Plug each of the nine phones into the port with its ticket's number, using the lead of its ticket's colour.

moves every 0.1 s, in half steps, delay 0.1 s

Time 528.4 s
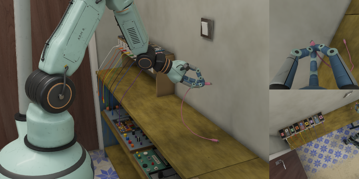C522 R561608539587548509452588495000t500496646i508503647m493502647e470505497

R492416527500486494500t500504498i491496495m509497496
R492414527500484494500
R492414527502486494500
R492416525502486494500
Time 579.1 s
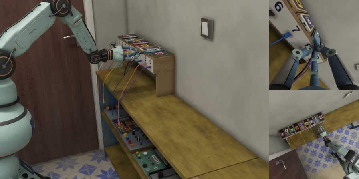C522 R497616671592512538539450422000t500494649i505503647m492506649e410536608

R508500501
R508500501
R508500503
R508500503
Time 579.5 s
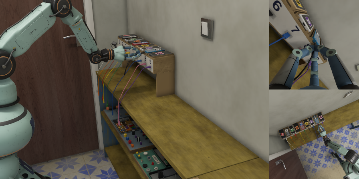C522 R499616671592512538539450422000t500494649i505503647m492506649e410537608

R508500503
R508500503
R510500503
R510500503
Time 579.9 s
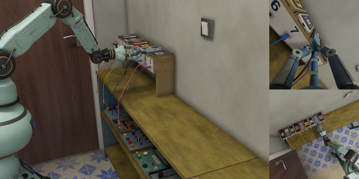C522 R500616672592512538539450422000t500494649i505503647m492506649e411538608

R508500501
R510498503
hold
Ri490495495
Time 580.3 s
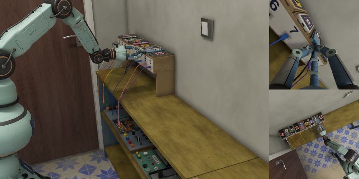C522 R501616672592512538539450422000t500494648i505503647m492506649e411538608

R502502500
hold
hold
R504500502
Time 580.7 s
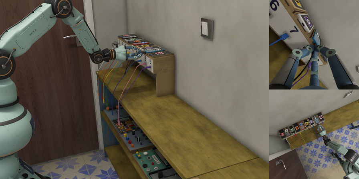C522 R500616672592512538539450422000t500494649i505503648m492506649e411538608

hold
hold
R506498502498500500500
hold
R506500502
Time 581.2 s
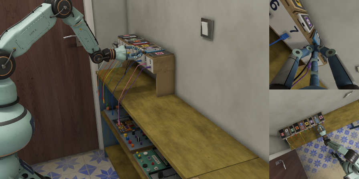C522 R500616672592512538539449423000t500494649i505503648m492506649e411537608

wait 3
R508500503
hold
hold
R504500502i491495495
R500500500t500504496i496498496m507495495
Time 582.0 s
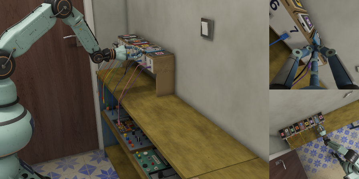C522 R500616672592512538539449423000t500494649i505503648m492506649e411537608

Rt500494498i505503498m498500497
Rt500486499i511507499m492503498
R498498498t500487499i512508500m491505499
R494496496t500492500i509506501
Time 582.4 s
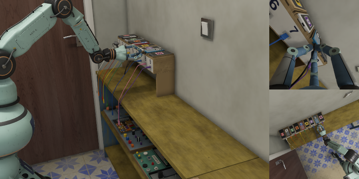C522 R500616672592512538539450423017t500482647i514507646m486508646e411537608

R488486495i504503501
R480474493m499500500
R467464488
R461460487
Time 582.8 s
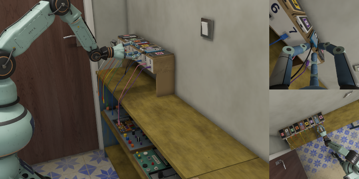C522 R496611670592512538539450423025t500479647i518510647m482510646e408532606

R471472490
hold
hold
hold
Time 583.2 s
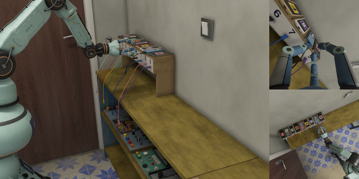C522 R492608669592512538539450423025t500479647i518510647m483510646e405528604

hold
B500497500
B499491500
B498484500
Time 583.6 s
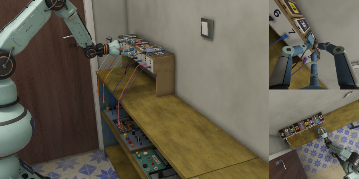C522 R493608668592512538539449423025t500479647i518510647m483510646e406528603

R502498496 B498478500
B498473500
B498469500
B497467500
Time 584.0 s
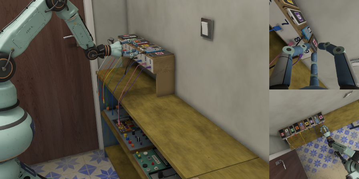C522 R497607657592512538539450423025t500479647i518510647m483510646e410528593

B497465500
B497465500
B497467500
B498469500
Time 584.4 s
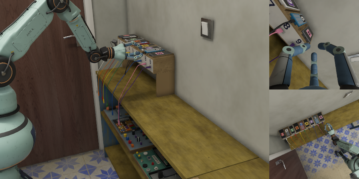C522 R502607643592512538539450423025t500479647i518510647m483510646e415528579

B498472500
B498477500
B498482500
B499489500
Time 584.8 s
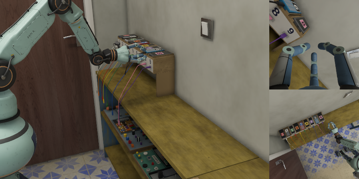C522 R506607633592512538539450423025t500479647i518510647m483510646e418528569

hold
hold
hold
hold
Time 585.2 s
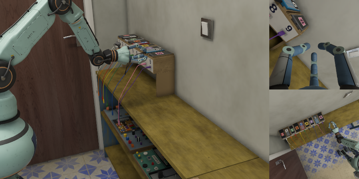C522 R506608632592512538539449423025t500479647i518510647m483510646e419528568

hold
hold
hold
R486500495498496504500
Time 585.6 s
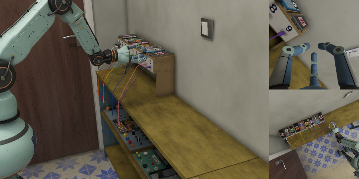C522 R506607632592512538539450423025t500479647i518510647m483510646e419528568

R467500486497492508500
R444498476493486514500
R426500471491480521500
R424508475489476523500
